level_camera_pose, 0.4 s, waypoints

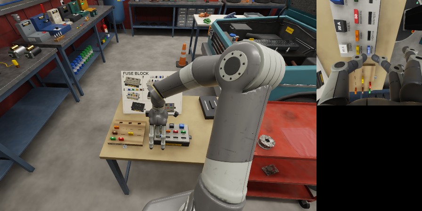R 0 691 499, 0 100 -7, -6 -7 -100, 11, tips 0 -18 175, 30 99 174, 0 16 178, -30 99 174. Camera 791, 0 70 72, 100 0 0
R500673375500600493494493400011t500500500i500500500m500500500r500500500

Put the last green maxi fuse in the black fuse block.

R468671374500600496494496400014t500498501i500524484m500501500r500526483
